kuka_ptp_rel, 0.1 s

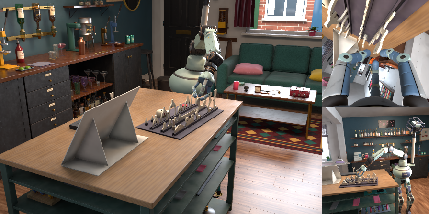R joints 62 58 55 -40 33 -25, 286 -767 154, -9 -70 -71, 99 -13 0, 26, tips 0 -21 146, 18 10 146, -18 11 147. Torso joints 307. Base. Camera 882 -2424 683, -43 85 -32, 89 45 0

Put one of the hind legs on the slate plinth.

PTP_REL {A1 -0.05, A2 0.50, A3 0.11, A4 -0.68, A5 -0.43, A6 0.83}
GRIP(26.1)
